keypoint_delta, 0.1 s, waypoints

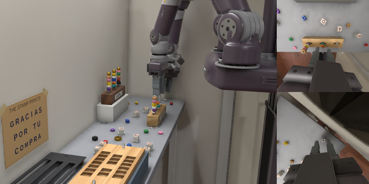R 143 368 1601, -8 99 11, 84 0 55, 26. L 87 303 1295, 0 100 0, 42 -1 91, 26. Base. Camera 424, 1 23 97, 100 -2 0

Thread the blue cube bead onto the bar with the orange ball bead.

R499500500501500499501499500 L471470487508500496492500505 B500499500
